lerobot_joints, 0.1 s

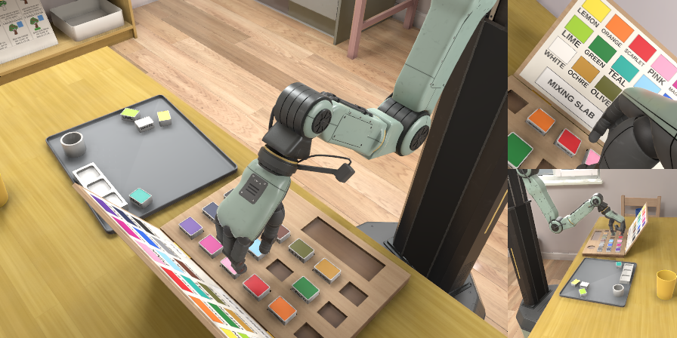R joints -11 15 112 3 -91 -5, 624 133 943, 1 -2 -100, 96 29 0, 21, tips 19 28 149, 20 84 150, 8 52 89, -13 48 79. Torso joints 663. Base. Camera 865 564 1607, -36 -64 -68, -87 49 0
{"j1.pos": -11.0, "j2.pos": 15.4, "j3.pos": 112.2, "j4.pos": 2.5, "j5.pos": -90.5, "j6.pos": -5.1, "grip.pos": 18, "thumb_x.pos": 19.4, "thumb_y.pos": 28.0, "thumb_z.pos": 149.0, "index_x.pos": 20.0, "index_y.pos": 84.1, "index_z.pos": 150.2, "middle_x.pos": 7.6, "middle_y.pos": 52.2, "middle_z.pos": 88.7, "ring_x.pos": -13.2, "ring_y.pos": 48.4, "ring_z.pos": 79.4, "t1.pos": 662.5, "forward.pos": 0.0, "left.pos": 0.0, "turn_left.pos": 0.0}

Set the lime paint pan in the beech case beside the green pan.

{"j1.pos": -3.6, "j2.pos": 15.1, "j3.pos": 112.6, "j4.pos": 7.9, "j5.pos": -91.3, "j6.pos": -13.3, "grip.pos": 18, "thumb_x.pos": 19.6, "thumb_y.pos": 27.4, "thumb_z.pos": 149.0, "index_x.pos": 20.4, "index_y.pos": 84.0, "index_z.pos": 150.2, "middle_x.pos": 7.4, "middle_y.pos": 52.5, "middle_z.pos": 88.9, "ring_x.pos": -13.2, "ring_y.pos": 48.3, "ring_z.pos": 79.2, "t1.pos": 662.5, "forward.pos": 0.0, "left.pos": 0.0, "turn_left.pos": 0.0}
